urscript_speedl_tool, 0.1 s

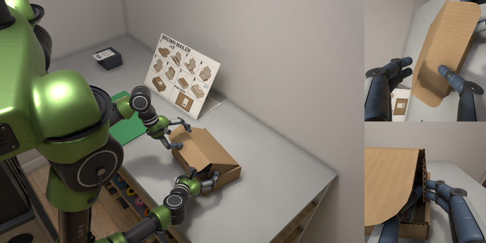R 120 936 717, 82 20 54, 57 -11 -82, 0, tips 0 -9 144, 12 7 145, -12 6 145. L 7 846 828, 80 59 15, -42 71 -56, 48, tips 0 33 146, 12 -32 146, -12 -32 147. Base. Camera 1839, 0 68 73, 100 0 0

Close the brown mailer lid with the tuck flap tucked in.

speedl(in_tool([0.000, 0.000, 0.000, 0.00, 0.00, 0.00]), a=5) # right
rq_move(253) # right
set_thumb([0.000, -0.014, 0.003]) # right
set_index([0.000, 0.011, 0.001]) # right
set_middle([0.000, 0.012, 0.002]) # right
speedl(in_tool([0.000, 0.000, 0.000, 0.00, 0.00, 0.00]), a=5) # left
rq_move(156) # left
set_thumb([0.000, 0.000, 0.000]) # left
set_index([0.000, 0.000, 0.000]) # left
set_middle([0.000, 0.000, 0.000]) # left
set_base([0.000, 0.000, 0.00])
